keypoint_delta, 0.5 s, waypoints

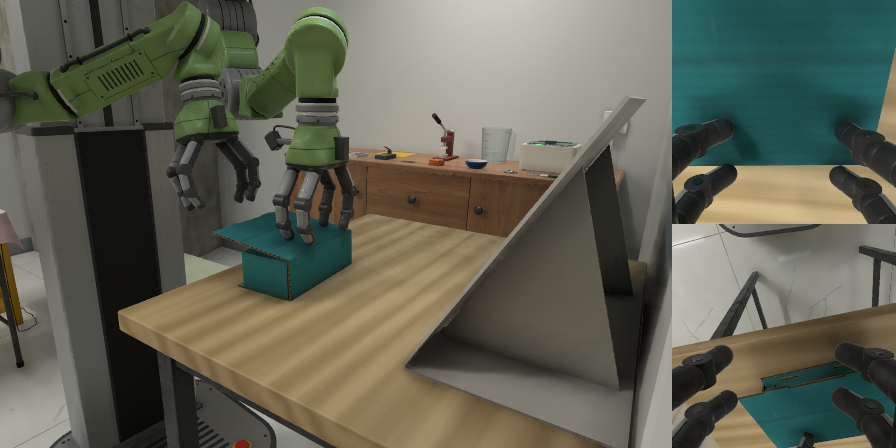R -182 155 689, 17 97 -17, 73 0 69, 70, tips 19 -43 145, 18 43 146, -18 43 146, -18 -43 145. L -26 185 632, 0 100 0, 55 0 84, 69, tips 18 43 146, 18 -43 145, -18 -43 145, -18 43 145. Base. Camera 262, 0 27 96, 100 -1 0

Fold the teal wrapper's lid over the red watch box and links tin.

R505509480497500498503500504t500500500i500500500m500500500r500500500 L500501500503500504499501497t500499500i500500500m500500500r500500500 B501499500
